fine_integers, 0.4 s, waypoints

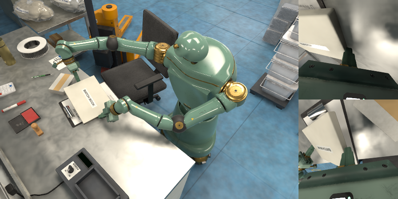R 589 -541 92, 5 34 -94, -21 -91 -35, 0. L 637 -274 19, 43 -62 -66, 50 77 -39, 0. Camera 945 411 987, -46 -45 -76, -69 72 0
58943,-54066,9179,-27689,3123,-104,0,63744,-27411,1934,4947,23681,-7523,0

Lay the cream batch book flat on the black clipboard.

59012,-53713,6520,-27456,2958,-76,38,63084,-28462,2560,5155,23494,-7967,0
